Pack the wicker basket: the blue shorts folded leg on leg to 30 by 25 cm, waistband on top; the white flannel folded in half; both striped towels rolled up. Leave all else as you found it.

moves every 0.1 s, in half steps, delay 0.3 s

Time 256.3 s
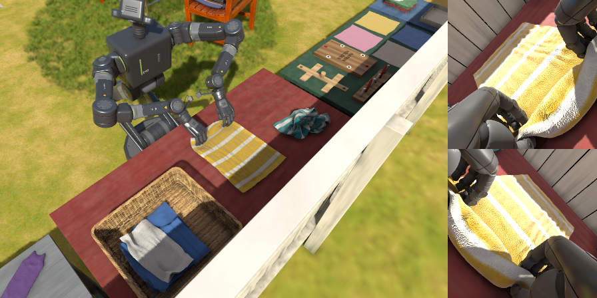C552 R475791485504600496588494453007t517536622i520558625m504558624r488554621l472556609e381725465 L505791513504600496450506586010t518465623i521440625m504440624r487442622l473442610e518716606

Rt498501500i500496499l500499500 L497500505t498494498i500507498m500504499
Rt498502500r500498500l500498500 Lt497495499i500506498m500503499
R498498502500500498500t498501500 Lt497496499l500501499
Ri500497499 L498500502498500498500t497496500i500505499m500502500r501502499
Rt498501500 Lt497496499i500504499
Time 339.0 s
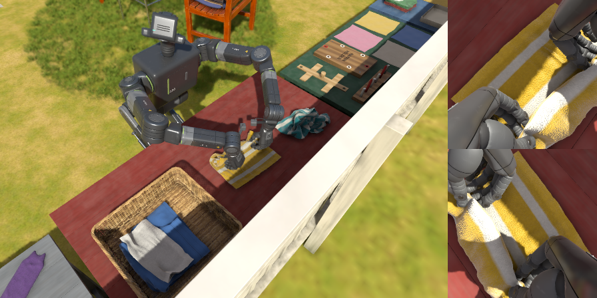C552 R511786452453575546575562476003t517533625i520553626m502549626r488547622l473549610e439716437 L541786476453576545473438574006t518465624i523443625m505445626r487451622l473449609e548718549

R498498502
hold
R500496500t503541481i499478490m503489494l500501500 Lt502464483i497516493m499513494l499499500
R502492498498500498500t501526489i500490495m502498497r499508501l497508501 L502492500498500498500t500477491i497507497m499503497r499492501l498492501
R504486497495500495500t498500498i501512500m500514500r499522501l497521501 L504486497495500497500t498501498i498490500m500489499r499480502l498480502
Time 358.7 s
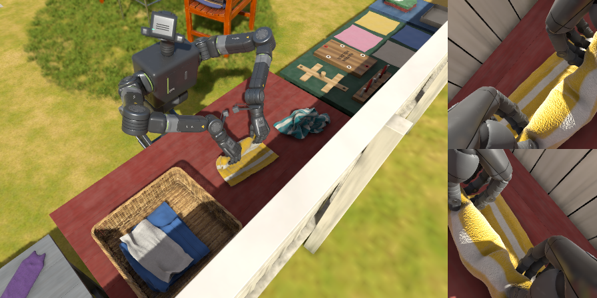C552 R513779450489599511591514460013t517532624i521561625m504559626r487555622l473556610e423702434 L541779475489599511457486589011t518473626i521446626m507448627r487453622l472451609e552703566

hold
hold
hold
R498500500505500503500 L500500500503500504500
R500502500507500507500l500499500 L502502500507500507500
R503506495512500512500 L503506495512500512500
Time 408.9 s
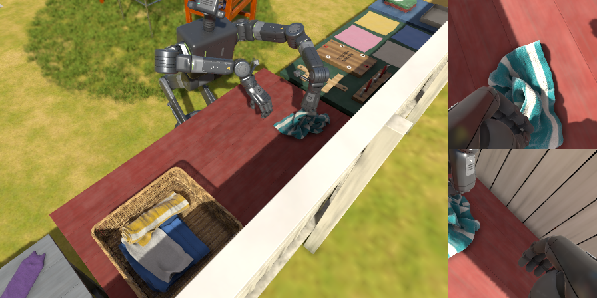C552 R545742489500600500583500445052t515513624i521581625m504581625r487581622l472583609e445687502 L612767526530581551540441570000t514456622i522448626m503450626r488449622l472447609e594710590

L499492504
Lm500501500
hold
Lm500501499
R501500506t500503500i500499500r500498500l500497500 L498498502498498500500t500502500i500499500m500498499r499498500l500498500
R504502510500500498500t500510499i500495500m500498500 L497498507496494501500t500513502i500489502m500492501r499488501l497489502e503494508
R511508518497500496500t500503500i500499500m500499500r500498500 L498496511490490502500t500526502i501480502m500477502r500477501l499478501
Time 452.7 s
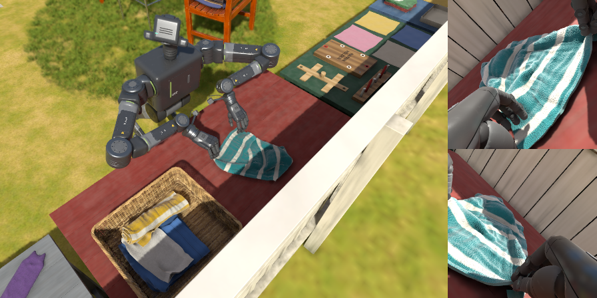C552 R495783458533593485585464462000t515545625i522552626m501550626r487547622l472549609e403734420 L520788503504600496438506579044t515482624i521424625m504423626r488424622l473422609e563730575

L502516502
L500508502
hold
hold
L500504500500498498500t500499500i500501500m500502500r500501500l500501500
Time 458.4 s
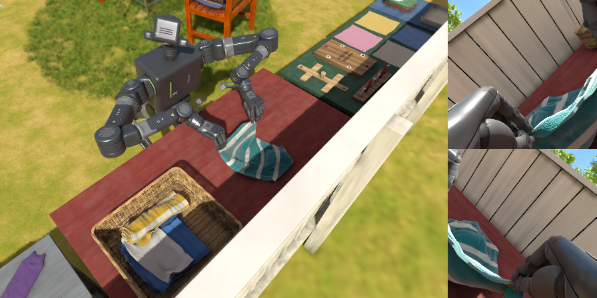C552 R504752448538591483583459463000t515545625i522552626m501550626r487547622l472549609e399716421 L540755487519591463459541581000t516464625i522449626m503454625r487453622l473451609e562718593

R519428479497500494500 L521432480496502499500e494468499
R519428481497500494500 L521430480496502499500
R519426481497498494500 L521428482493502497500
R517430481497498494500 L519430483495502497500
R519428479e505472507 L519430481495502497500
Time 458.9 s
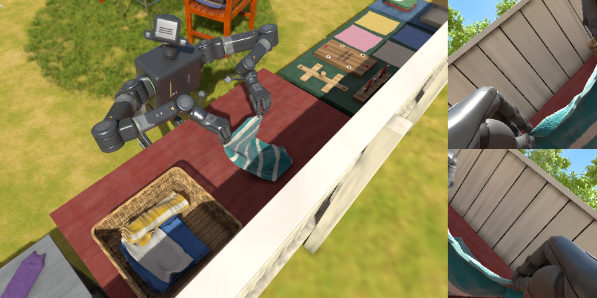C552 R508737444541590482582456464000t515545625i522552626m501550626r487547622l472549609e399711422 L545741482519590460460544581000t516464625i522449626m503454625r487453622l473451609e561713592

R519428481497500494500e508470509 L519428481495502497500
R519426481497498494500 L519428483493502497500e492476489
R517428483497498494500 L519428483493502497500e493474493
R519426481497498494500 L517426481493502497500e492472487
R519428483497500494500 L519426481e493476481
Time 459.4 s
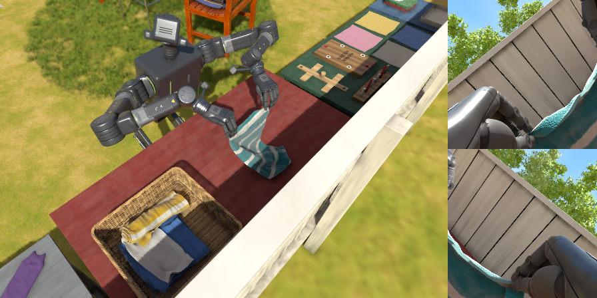C552 R513721439544588481581452465000t515545625i522552626m501550626r487547622l472549609e400704424 L550724477521588457463548579000t517464625i522449626m503454625r487453622l473451609e559707591

R519432481499500494500 L521430480496502499500e493478481
R521430478497498494500 L523430480493502497500e493480483
R521430478497498492500 L521430480e493480483
R521432478497498492500 L521430480493500497500e492480479
R523432478 L523430478493502497500e491480473
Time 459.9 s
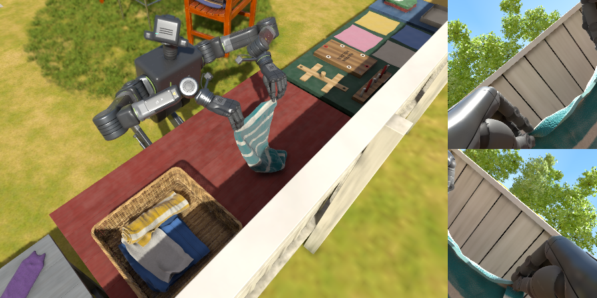C552 R518704434548586480579448467000t515545625i522552626m501550626r487547622l472549609e404699426 L555707472521586453465552578000t517464625i522449626m503454625r487453622l473451609e558701588

R522430476497498494500 L524430476493502497500e491480471
R524430476497498492500 L524430476493502497500e490480467
R524430476497498492500 L524430476493502497500e488478467
R524430474497498492500 L524432476493502497500
R526430473497498492500 L526432475493502497500
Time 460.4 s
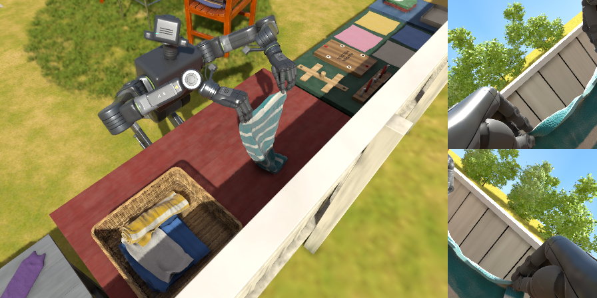C552 R524688428552583479577444470000t515545625i522552626m501550626r487547622l472549609e409694428 L561691466522583449467556576000t517464625i522449626m503454625r487453622l473451609e556696582

R528434473497498492500 L528434473493502497500
R530438471497498492500 L530436471493502497500
R529442469 L532444470493502497500
R531446466497498492500 L533446468493502497500
R535450466496498490500 L535452466491502495500
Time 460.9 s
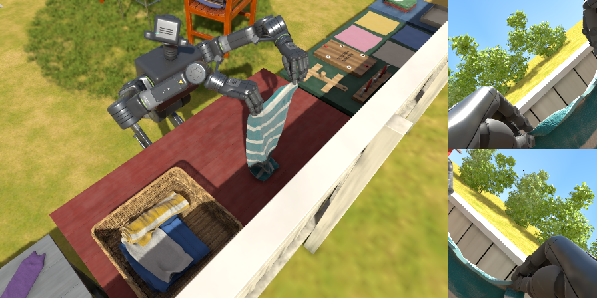C552 R532671421557579479574439473000t515545625i522552626m501550626r487547622l472549609e419689432 L569674459523580444470561574000t517463625i522448626m503454625r487453622l473451609e552690572

R538454461496498488500 L538454461489502496500
R540458459496498488500 L540462461489502496500
R540464459496500490500 L540464461489502496500
R533472468496500490500 L533472468491500495500
R523482478 L525480478493500497500
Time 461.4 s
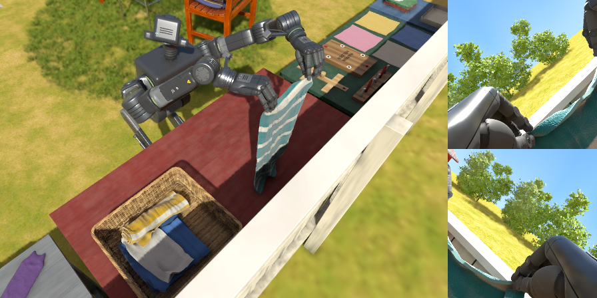C552 R540660413562575478571434475000t515545625i522552626m501550626r487547622l472549609e429687437 L577663451524576439472565570000t517463625i522448626m503454625r487453622l473451609e549689562

R510490488 L511488490
hold
hold
hold
L498498502
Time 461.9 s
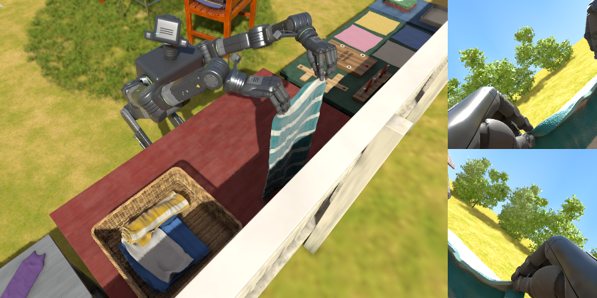C552 R547656406565572477568431476000t515545625i522552626m501550626r487547622l472549609e441686443 L584659444525572435474569567000t517463625i522448626m503454625r487453622l473451609e544688550

hold
hold
hold
hold
hold
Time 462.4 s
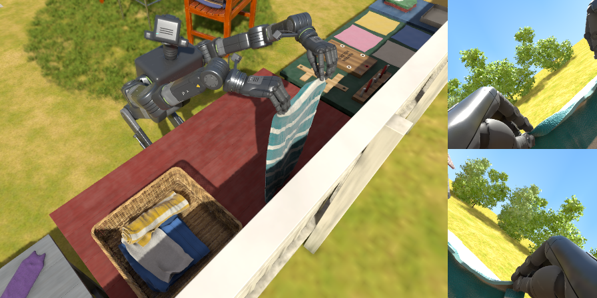C552 R547656406565572477568431476000t515545625i522552626m501550626r487547622l472549609e441686443 L584659444525572435474569567000t517463625i522448626m503454625r487453622l473451609e544688550

hold
hold
hold
hold
hold
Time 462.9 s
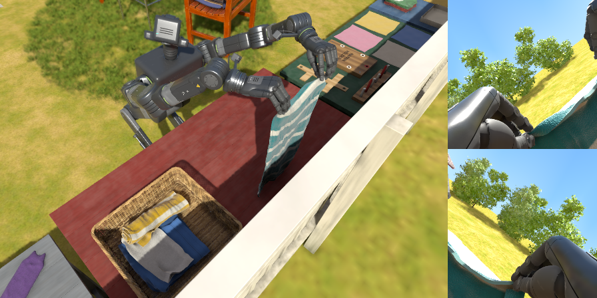C552 R547656406565572477568431476000t515545625i522552626m501550626r487547622l472549609e441686443 L584659444525572435474569567000t517463625i522448626m503454625r487453622l473451609e544688550

hold
hold
hold
hold
hold
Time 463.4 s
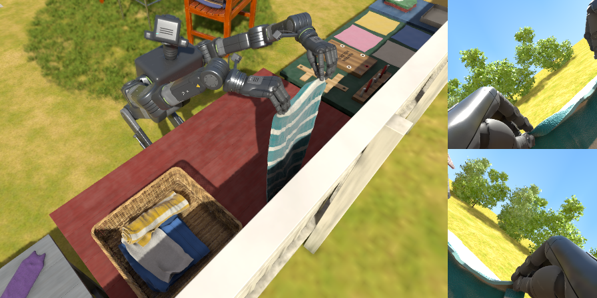C552 R547656406565572477568431476000t515545625i522552626m501550626r487547622l472549609e441686443 L584659444525572435474569567000t517463625i522448626m503454625r487453622l473451609e544688550

hold
hold
hold
hold
hold
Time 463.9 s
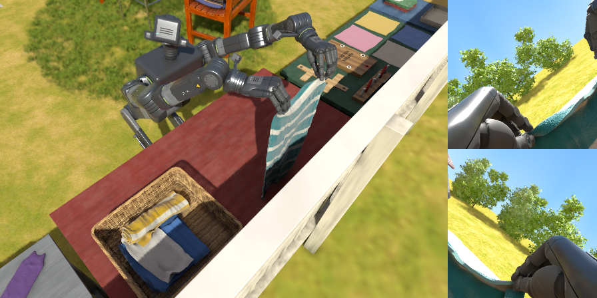C552 R547656406565572477568431476000t515545625i522552626m501550626r487547622l472549609e441686443 L584659444525572435474569567000t517463625i522448626m503454625r487453622l473451609e544688550

hold
hold
hold
hold
hold
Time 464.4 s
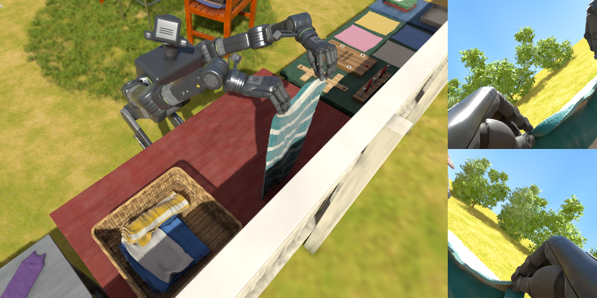C552 R547656406565572477568431476000t515545625i522552626m501550626r487547622l472549609e441686443 L584659444525572435474569567000t517463625i522448626m503454625r487453622l473451609e544688550

hold
hold
hold
hold
hold
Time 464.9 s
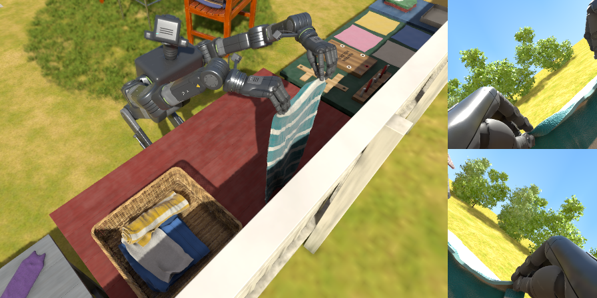C552 R547656406565572477568431476000t515545625i522552626m501550626r487547622l472549609e441686443 L584659444525572435474569567000t517463625i522448626m503454625r487453622l473451609e544688550

hold
hold
hold
hold
hold
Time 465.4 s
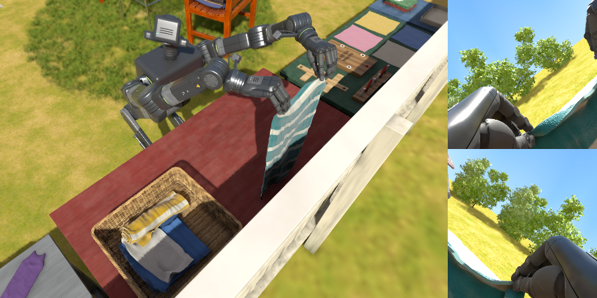C552 R547656406565572477568431476000t515545625i522552626m501550626r487547622l472549609e441686443 L584659444525572435474569567000t517463625i522448626m503454625r487453622l473451609e544688550

hold
hold
hold
hold
hold
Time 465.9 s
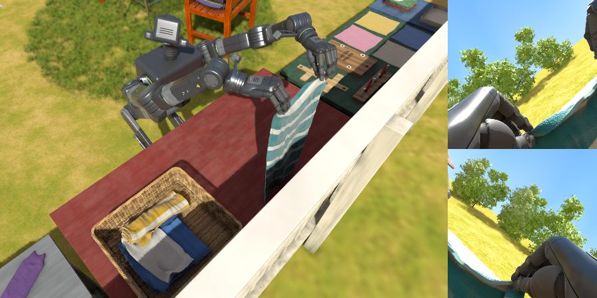C552 R547656406565572477568431476000t515545625i522552626m501550626r487547622l472549609e441686443 L584659444525572435474569567000t517463625i522448626m503454625r487453622l473451609e544688550

hold
hold
hold
hold
hold
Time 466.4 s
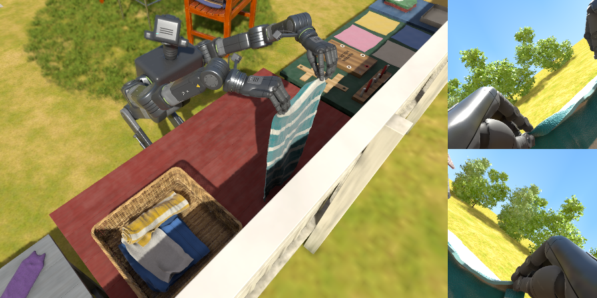C552 R547656406565572477568431476000t515545625i522552626m501550626r487547622l472549609e441686443 L584659444525572435474569567000t517463625i522448626m503454625r487453622l473451609e544688550

hold
hold
R493504507 L495504507
R488512512 L491512510
R481526517500500502500e460512470 L487522516502500500500e519506531
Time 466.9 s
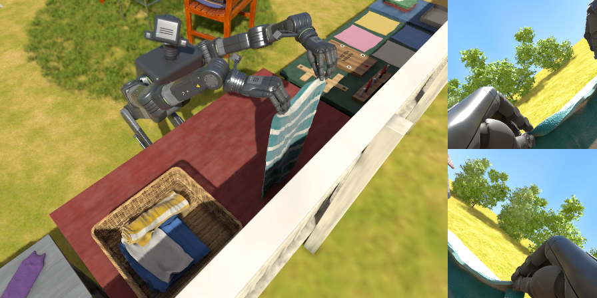C552 R547656406565572477568431476000t515545625i522552626m501550626r487547622l472549609e441686443 L584659444525572435474569567000t517463625i522448626m503454625r487453622l473451609e544688550

R475536522501498504500e452514468 L479530520504500501500
R470542527 L474536525
R468544530503498504500 L472540527504500501500
R469546532503500504500 L472542529504500501500
R469546532503500506500 L472542529505500503500
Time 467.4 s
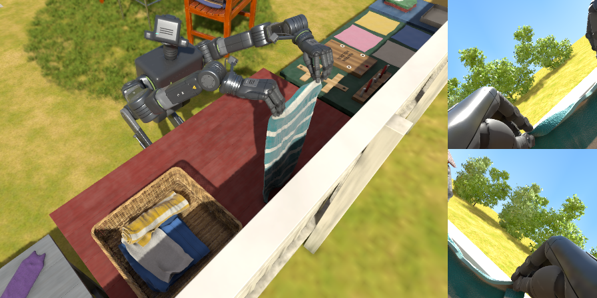C552 R543662410564573477569432476000t515545625i522552626m501550626r487547622l472549609e431688436 L581665448525573437474568568000t517463625i522448626m503454625r487453622l473451609e548689559

R467544532 L471542531505502503500
R467542532503500506500 L469542532504502501500
R467542532e459510487 L469542532504500501500
R467542534501500506500 L467542532504500501500
R467542534 L467540534507500503500e508508537
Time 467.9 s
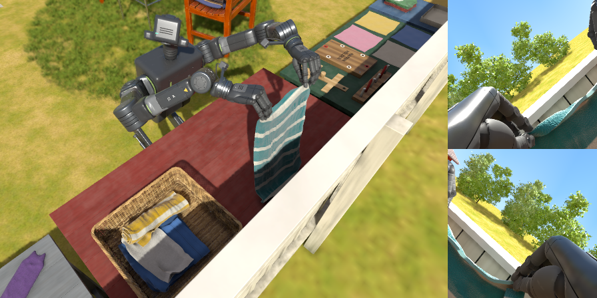C552 R536673416562575478571434475000t515545625i522552626m501550626r487547622l472549609e422692431 L575674454523575439473566570000t517463625i522448626m503454625r487453622l473451609e553693567

R467540534501498506500 L465540534e508508535
R467540532503498506500 L465540534504500501500e506506535
R467540532503500506500 L465542534504500501500
R467544534 L465542534506500501500
R467542534501500504500 L465544534507500503500
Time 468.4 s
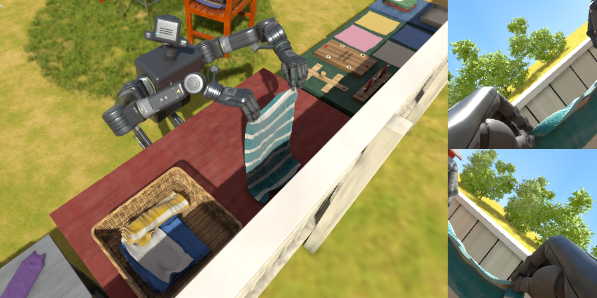C552 R528683424559578479574437475000t515545625i522552626m501550626r487547622l472549609e412695428 L567685461523578441472563573000t517463625i522448626m503454625r487453622l473451609e556696577

R467542534503500506500 L465542532
R467540534503500506500 L465542532505502503500
R467542534503500506500 L467542532506502501500
R467540532501498506500e473508498 L469542534507500503500
R467542532501498508500 L467542532507500503500
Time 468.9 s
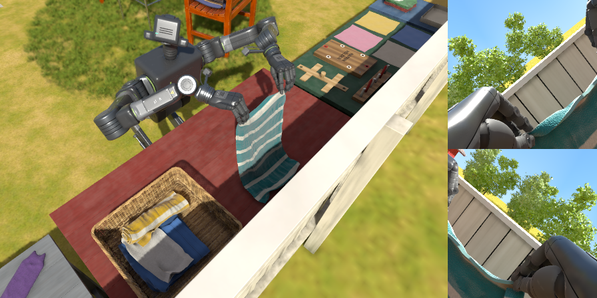C552 R520695432556581481576441473000t515545625i522552626m501550626r487547622l472549609e403699426 L558697469521580445471559575000t517463625i522448626m503454625r487453622l473451609e557700587

R467542532501500508500 L467542532507500503500
R467542534503500508500 L467542532506500501500
R469542534503500508500 L467542532506500501500e500508522
R469542534503500506500 L467542532507500503500e498504523
R467542532501500506500 L467540532507500503500
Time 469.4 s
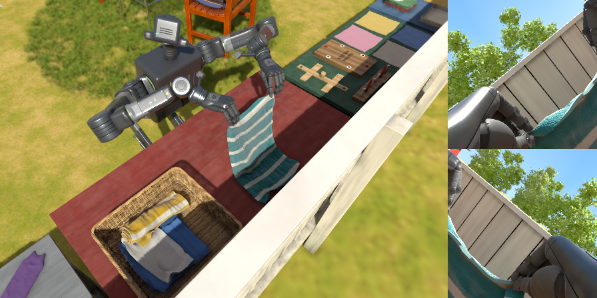C552 R513704438552583482579444473000t515545625i522552626m501550626r487547622l472549609e398701425 L551706476520583448470555578000t517463625i522448626m503454625r487453622l473451609e558702592

R467540532501500506500 L467540532509500503500
R467542532503500508500 L467542532
R469540532503500508500e484504501 L469540532507502503500
R470538529503500508500e486504500 L470538529507500503500
R478528524e492502501 L476528524
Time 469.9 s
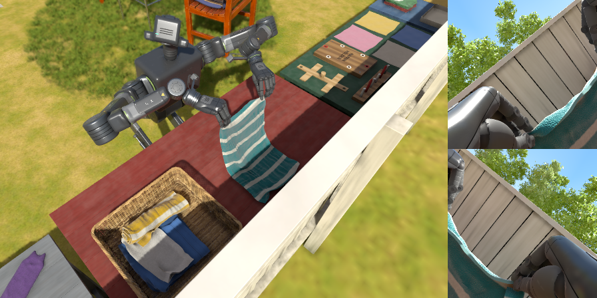C552 R505715446548586483581449472000t515545625i522552626m501550626r487547622l472549609e394704425 L544717484519586453469551580000t517463625i522448626m503454625r487453622l473451609e558704597

R483522517501500504500e494502501 L481522517504500501500
R491512510
hold
hold
hold
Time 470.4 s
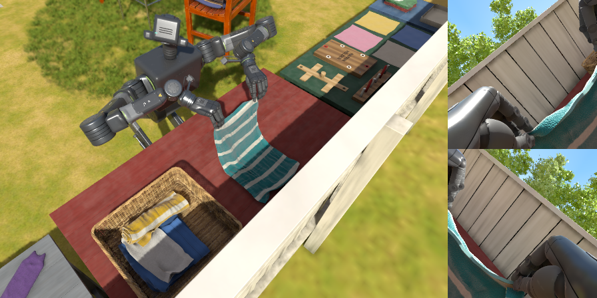C552 R500723451545588484583453471000t515545625i522552626m501550626r487547622l472549609e391705425 L538725489517588456468547582000t517463625i522448626m503455625r487453622l473451609e558706600

hold
L498498502
hold
hold
R500498500 L500498500 B499500500
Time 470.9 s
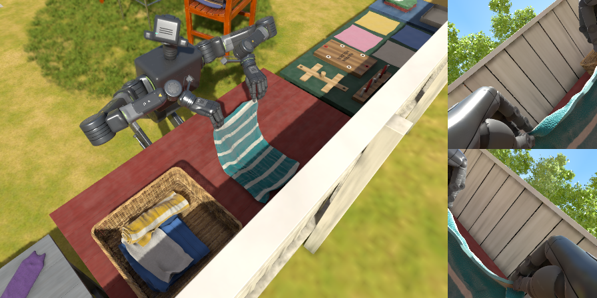C552 R500723451544588484583453471000t515545625i522552626m501550626r487547622l472549609e391705425 L538725489517588456468547582000t517463625i522448626m503455625r487453622l473451609e558707600

L502498498 B498500500
R504498497 L503498495 B497500500
R505496495 L503498495 B496500500
R507498491 L507498493 B494500500
R509498490 L509498490 B493500500
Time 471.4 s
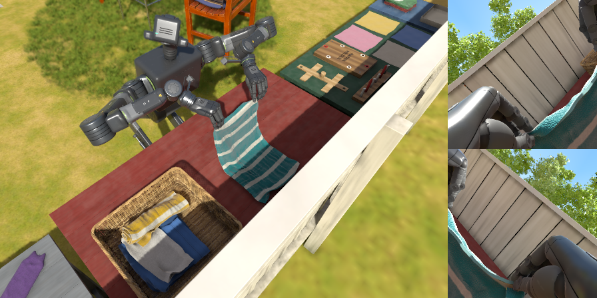C552 R500723452544588484583453471000t515545625i522552626m501550626r487547622l472549609e390705425 L538725489517588456468547582000t517463625i522448626m503455625r487453622l473451609e557707601

R509498490 L511498490 B492501500
R512496488 L512498488 B491501500
R514498486 L514498487 B489500500
R516496485 L514498486 B488500500
R515498483 L515498483 B488500500
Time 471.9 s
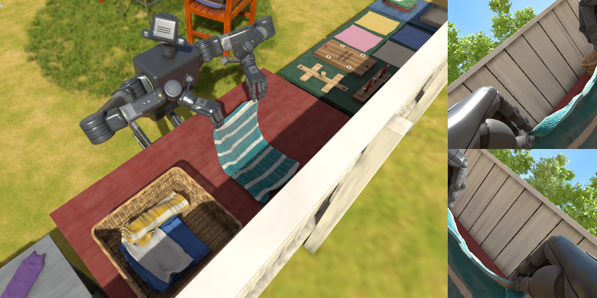C552 R500723451544588485584453471000t515545625i522552626m501550626r487547622l472549609e390705427 L538725489517588456468547582000t517463625i522448626m503455625r487453622l473451609e556707601

R517496481 L517498481 B487501500
R521500480 L523498480 B486500500
R521498478 L521498478 B485501499
R521496478 L521496478 B485500499
R520496476 L520498476e502496486 B484501500
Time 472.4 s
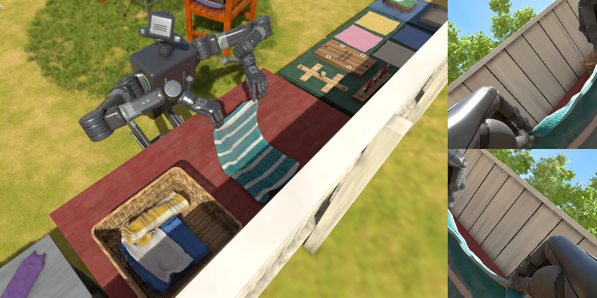C552 R500723451544588485584453471000t515545625i522552626m501550626r487547622l472549609e388706430 L538725489517588456468547583000t517463625i522448626m503455625r487453622l473451609e552707603

R522498476 L523498478 B484500500
R524498476 L522496476 B483501500
R526498475 L526498475 B483501500
R524498474e516498499 L526498473 B482501500
R526498475e518494501 L526498475 B482500500
